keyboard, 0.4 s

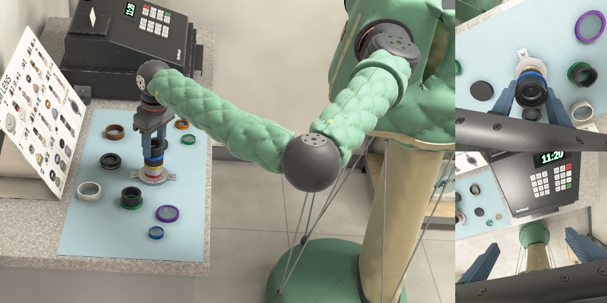R -62 743 1958, 0 100 0, 4 0 100, 110. L -104 1116 1489, 0 100 0, -57 0 -82, 45. Camera 1214, 5 60 80, 100 -8 0

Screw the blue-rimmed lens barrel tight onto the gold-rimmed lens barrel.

L> r1 z10
